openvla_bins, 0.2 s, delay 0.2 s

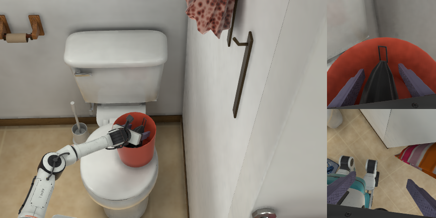R 41 510 1150, 0 61 79, 73 54 -42, 128. L -114 99 1971, 31 -7 95, 90 34 -27, 85. Camera 1755, 0 -61 -79

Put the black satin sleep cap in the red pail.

128 128 128 128 128 128 255 124 122 108 127 128 128 168
